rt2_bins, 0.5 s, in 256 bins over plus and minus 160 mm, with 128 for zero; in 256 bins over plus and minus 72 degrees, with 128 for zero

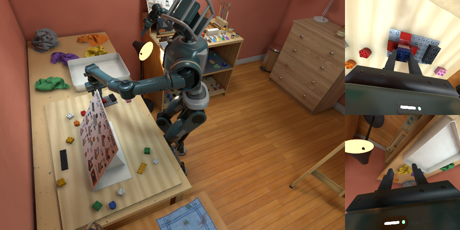R 308 -413 287, 47 -12 -88, 25 97 0, 50. L 577 89 75, 0 -1 -100, -85 -53 0, 31. Base. Camera 200 1192 1037, -8 -70 -71, -100 3 7

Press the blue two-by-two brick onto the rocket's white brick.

0 128 128 128 128 128 128 140 128 128 137 128 127 128 160 128 128 128
